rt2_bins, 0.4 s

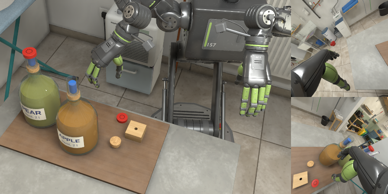R 381 -427 262, 0 -1 -100, 51 -86 1, 60, tips 15 8 125, 24 82 125, 6 83 125, -10 41 65, -22 39 59. L 484 -38 326, 0 0 -100, -100 0 0, 96, tips 15 12 123, 21 -106 124, 4 -106 125, -13 -107 122, -28 -104 102. Camera 1135 -353 1033, -66 5 -75, -1 100 7

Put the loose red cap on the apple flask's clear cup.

0 118 147 52 129 128 94 104 128 130 128 128 128 128 128 127 128 128 127 128 128 128 128 128 128 128 128 128 128 0 128 128 128 128 128 128 128 128 128 128 128 128 128 128 128
